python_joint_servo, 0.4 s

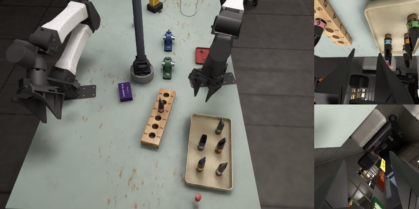R joints -26 -68 155 32 66 26, 271 -307 137, 90 1 -43, 26 79 56, 75. L joints 27 -39 133 50 81 -13, 239 189 129, 44 -40 -80, 68 73 0, 40. Camera 722 -33 771, -59 8 -81, 13 99 1
right.servo_j([-0.451, -1.189, 2.703, 0.550, 1.160, 0.456])
right.gripper.move(0.075)
left.servo_j([0.472, -0.677, 2.324, 0.874, 1.412, -0.224])
left.gripper.move(0.040)

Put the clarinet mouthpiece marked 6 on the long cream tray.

left.servo_j([0.967, -0.628, 2.326, 0.813, 1.624, 0.064])
